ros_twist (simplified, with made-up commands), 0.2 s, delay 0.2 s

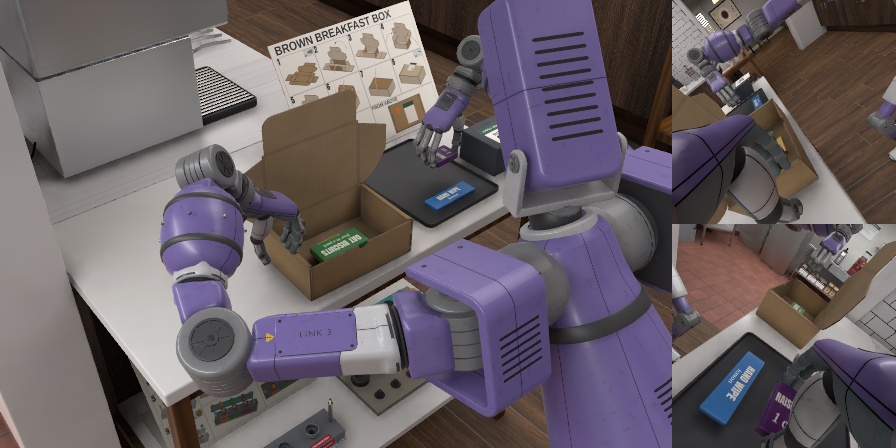R 601 -272 932, 0 0 -100, -9 100 0, 59, tips 15 8 124, 21 82 125, 4 82 125, -13 82 122. L 475 225 991, 0 0 -100, 0 100 0, 36, tips 15 -21 124, 21 -72 125, 4 -73 125, -12 -73 121. Base. Camera -370 709 1783, 65 -46 -60, -59 -81 -2

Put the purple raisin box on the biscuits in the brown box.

right_twist: {linear: {x: -0.087, y: 0.132, z: 0.057}, angular: {x: -0.01, y: 0.00, z: -0.82}}
right_gripper: {position: 0.045}
right_thumb: {thumb_x: 0.000, thumb_y: 0.000, thumb_z: 0.000}
right_index: {index_x: 0.000, index_y: 0.000, index_z: 0.000}
right_middle: {middle_x: 0.000, middle_y: 0.000, middle_z: 0.000}
right_ring: {ring_x: 0.000, ring_y: 0.000, ring_z: 0.000}
left_twist: {linear: {x: 0.000, y: 0.000, z: 0.000}, angular: {x: 0.00, y: 0.00, z: 0.00}}
left_gripper: {position: 0.036}
left_thumb: {thumb_x: 0.000, thumb_y: 0.000, thumb_z: 0.000}
left_index: {index_x: 0.000, index_y: 0.000, index_z: 0.000}
left_middle: {middle_x: 0.000, middle_y: 0.000, middle_z: 0.000}
left_ring: {ring_x: 0.000, ring_y: 0.000, ring_z: 0.000}
cmd_vel: {linear: {x: 0.000, y: 0.000}, angular: {z: 0.00}}
